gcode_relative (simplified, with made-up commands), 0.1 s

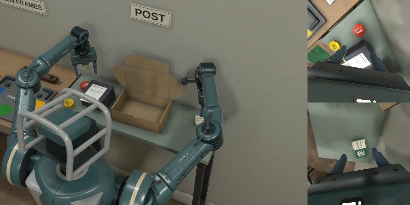R 604 -270 102, 2 1 -100, 94 34 2, 76. L 603 282 128, 0 -1 -100, 63 -78 0, 73. Base. Camera -533 -489 1266, 66 26 -71, 36 -93 0

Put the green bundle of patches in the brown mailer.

T1 G91 G1 X0.1 Y-0.3 Z-2.8
T2 G91 G1 X7.6 Y9.6 Z-10.9 A-0.2 B0.1 C3.1 S73.0
